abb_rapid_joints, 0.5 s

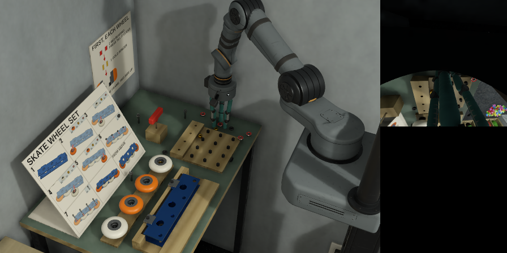R joints 30 2 62 102 -5 19 7, 507 -273 17, 0 0 -100, -69 -72 0, 33. Torso joints 913. Base. Camera -27 1135 1304, 32 -68 -66, -90 -43 1
MoveAbsJ [30.2,1.7,61.5,102.3,-4.6,18.8,6.8], vmax, fine, tool0;
g_MoveTo 32.8;
Set_torso [912.9];
Set_base [0.0,0.0,0.0];

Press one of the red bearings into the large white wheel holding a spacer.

MoveAbsJ [30.1,1.9,61.7,102.2,-4.6,18.9,7.5], vmax, fine, tool0;
g_MoveTo 0.0;
